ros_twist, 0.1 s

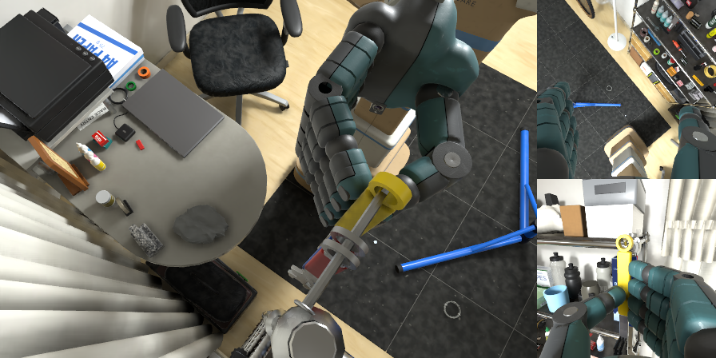R 827 92 1067, 96 28 -1, 28 -96 0, 3, tips 0 -15 177, 43 13 182, 14 13 182, -14 13 182, -43 13 182. L 368 602 887, 29 30 -91, 80 -60 6, 156, tips 0 97 180, 43 -93 183, 14 -93 183, -14 -93 183, -43 -93 183. Camera 948 82 1350, -28 -19 -94, -60 80 2

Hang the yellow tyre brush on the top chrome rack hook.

right_twist: {linear: {x: 0.025, y: 0.004, z: 0.005}, angular: {x: 0.00, y: 0.00, z: 0.00}}
right_gripper: {position: 0.000}
right_thumb: {thumb_x: 0.000, thumb_y: 0.000, thumb_z: 0.000}
right_index: {index_x: 0.000, index_y: 0.000, index_z: 0.000}
right_middle: {middle_x: 0.000, middle_y: 0.000, middle_z: 0.000}
right_ring: {ring_x: 0.000, ring_y: 0.000, ring_z: 0.000}
right_little: {little_x: 0.000, little_y: 0.000, little_z: 0.000}
left_twist: {linear: {x: 0.000, y: 0.000, z: 0.000}, angular: {x: 0.00, y: 0.00, z: 0.00}}
left_gripper: {position: 0.156}
left_thumb: {thumb_x: 0.000, thumb_y: 0.000, thumb_z: 0.000}
left_index: {index_x: 0.000, index_y: 0.000, index_z: 0.000}
left_middle: {middle_x: 0.000, middle_y: 0.000, middle_z: 0.000}
left_ring: {ring_x: 0.000, ring_y: 0.000, ring_z: 0.000}
left_little: {little_x: 0.000, little_y: 0.000, little_z: 0.000}
